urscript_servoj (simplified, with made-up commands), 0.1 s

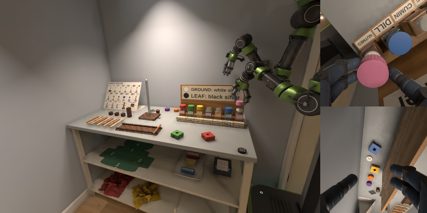R joints -8 8 140 -46 -109 -127, 480 -256 349, 35 -3 -94, -31 94 -15, 51, tips 0 -34 145, 12 33 147, -12 34 147. L joints -50 0 117 -8 -77 -169, 367 -104 168, 0 -1 -100, 79 -62 0, 41, tips 0 29 145, 12 -29 147, -12 -29 147. Torso joints 723. Base. Camera 399 972 478, 45 -84 -31, -89 -45 -6
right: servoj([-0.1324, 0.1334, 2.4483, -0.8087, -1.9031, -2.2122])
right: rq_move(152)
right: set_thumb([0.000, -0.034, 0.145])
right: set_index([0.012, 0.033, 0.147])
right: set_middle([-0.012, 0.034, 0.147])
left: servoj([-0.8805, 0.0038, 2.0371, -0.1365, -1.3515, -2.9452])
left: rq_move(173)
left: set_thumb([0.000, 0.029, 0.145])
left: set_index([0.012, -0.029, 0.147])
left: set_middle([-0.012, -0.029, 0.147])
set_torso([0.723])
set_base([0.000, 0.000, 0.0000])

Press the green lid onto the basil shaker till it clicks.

right: servoj([-0.1297, 0.1289, 2.4526, -0.8089, -1.8994, -2.2079])
right: rq_move(151)
right: set_thumb([0.000, -0.035, 0.146])
left: servoj([-0.8844, 0.0019, 2.0220, -0.1338, -1.3356, -2.9474])
left: rq_move(202)
left: set_thumb([0.000, 0.023, 0.144])
left: set_index([0.012, -0.023, 0.145])
left: set_middle([-0.012, -0.023, 0.145])
set_base([0.000, 0.000, -0.0001])
